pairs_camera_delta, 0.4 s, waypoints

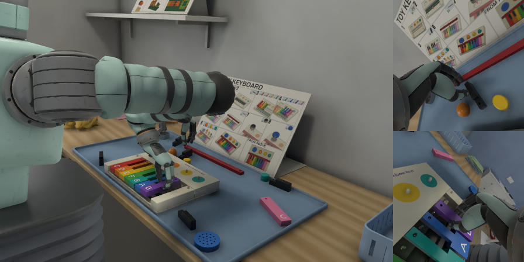R -89 143 913, -2 95 32, 63 26 -73, 17, tips 12 24 104, 17 53 106, 3 54 105. L -31 37 1177, -4 95 32, -54 25 -80, 20, tips 13 -23 105, 18 -55 105, 4 -56 105. Base. Camera 474, 4 -95 -32

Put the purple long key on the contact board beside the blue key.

R: position x=+0 y=+0 z=+0 rotation rx=-0.1 ry=+0.1 rz=+0.1 grip=+4 thumb thumb_x=+0 thumb_y=-3 thumb_z=+0 index index_x=+0 index_y=+3 index_z=+0 middle middle_x=+0 middle_y=+3 middle_z=+0 | L: position x=+0 y=+0 z=-1 rotation rx=-0.1 ry=+0.4 rz=+0.2 grip=-1 thumb thumb_x=+0 thumb_y=+0 thumb_z=+0 index index_x=+0 index_y=+1 index_z=+0 middle middle_x=+0 middle_y=+0 middle_z=+0 | base forward=+0 left=+0 turn_left=+0.0
